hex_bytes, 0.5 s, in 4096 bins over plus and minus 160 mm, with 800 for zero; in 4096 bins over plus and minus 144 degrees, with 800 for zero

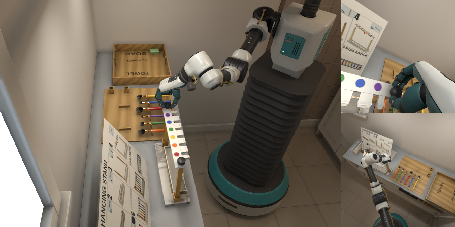R 32 758 872, 1 100 0, -99 1 16, 20, tips 16 29 124, 24 63 125, 6 65 125, -10 40 61, -21 39 56. Base. Camera 1016, 4 68 73, 100 -6 0

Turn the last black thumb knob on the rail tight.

8098047F47FF7FF943F1E7F77D481580682781480781380C80180C7D77F680F7D4800800800
